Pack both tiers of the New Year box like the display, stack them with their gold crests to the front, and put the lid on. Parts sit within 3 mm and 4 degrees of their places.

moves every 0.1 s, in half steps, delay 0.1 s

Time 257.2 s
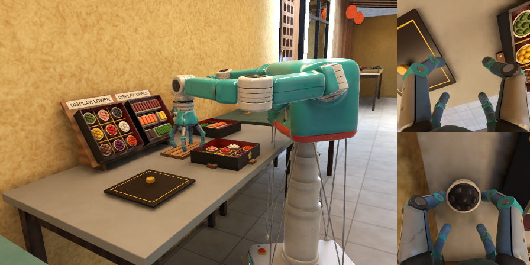C514 R467598658500600500520500402071t500457623i543500623m500542623r458500623e535529677 L485575501500600499518501598081t500548623i547500623m500453623r453500623e536525450

Rt500532488i456500479m500459480r541500480
R502494500t500525492i464500486m500481491r519500491
R502484500t500517495i474500492m500507505r493500505e498486500
R502470500t500511498i483500496m500520511r480500511
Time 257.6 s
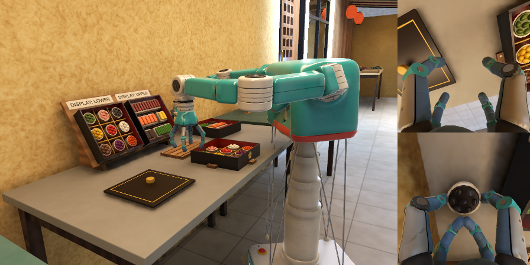C514 R467598659500600500520499402032t500461623i539500623m500507610r493500611e535529677 L485575501500600499518501598081t500548623i547500623m500453623r453500623e536525450

R502460498t500507499i488500498m500522510r478500510
R502454498t500505500i491500499m500518506r482500506
R503450496500504500500t500504500i494500500m500512503r488500503
R508448489500510500500t500503499i496500499m500509501r491500501
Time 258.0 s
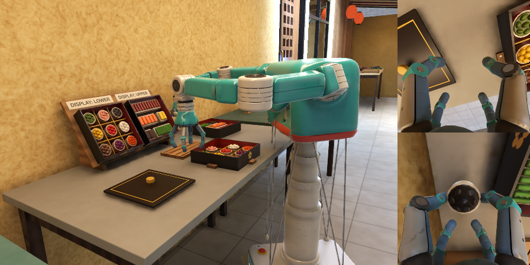C514 R467590658500600500519500402057t500459623i540500623m500529622r471500622e536525678 L485575501500600499518501598081t500548623i547500623m500453623r453500623e536525450

R518452473500522500500t500502500i497500500m500507501r493500501
R527462459500532500500i498500499m500506500r495500500
R527476459500530500500i496500500m500503500r498500500
R524490464500528500500t500507499i491500499m500496499r504500499
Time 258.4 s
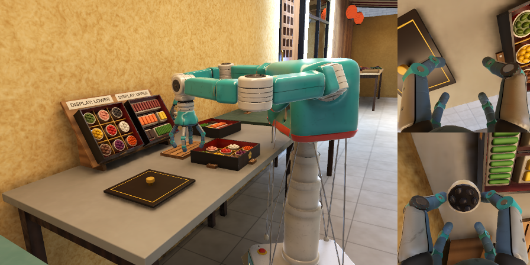C514 R471581651500600500501500400066t500458623i541500623m500537623r463500623e537520680 L485575501500600499518501598081t500548623i547500623m500453623r453500623e536525450

R530496455500536500500t500510498i485500498m500489498r510500498
R537498440500546500500t500512497i484500496m500488497r512500497
R546496426500558500500t500509498i487500497m500494499r506500499e495488495
R550496416500566500500t500506499i491500499m500502501r498500501
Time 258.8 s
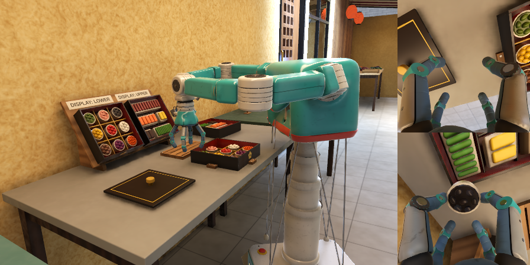C514 R478581640499600500471500404055t500459623i540500623m500528620r472500621e538519680 L485575501500600499518501598081t500548623i547500623m500453623r453500623e536525450

R550498416500568500500t500504499i494500499m500507502r493500502
R549498418500566500500t500503500i496500500m500508502r492500502
R546498428500558500500t500502500i497500500m500507501r493500501
R537496438500548500500t500502500i498500500m500506501r494500501
